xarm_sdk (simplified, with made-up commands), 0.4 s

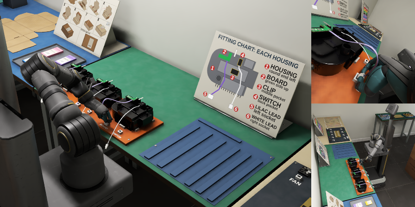R 358 278 31, 26 -4 -97, 4 -100 5, 4, tips 15 27 91, 15 50 93, 5 37 54. Base. Camera -512 -936 1079, 57 61 -55, 73 -69 -1
arm.set_servo_cartesian([358.0, 278.1, 31.2, 177.2, -14.9, 2.9])
arm.set_gripper_position(40)
arm.move_thumb(14.7, 26.9, 90.7)
arm.move_index(15.2, 50.0, 92.8)
arm.move_middle(5.4, 36.6, 54.5)
base.move(0.0, 0.0, 0.0)

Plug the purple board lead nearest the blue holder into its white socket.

arm.set_servo_cartesian([361.8, 278.4, 27.5, 177.2, -14.9, 2.9])
arm.set_gripper_position(0)
arm.move_thumb(17.7, 50.8, 74.7)
arm.move_index(20.3, 27.5, 75.1)
arm.move_middle(5.4, 37.6, 52.8)
base.move(0.0, -0.1, 0.0)
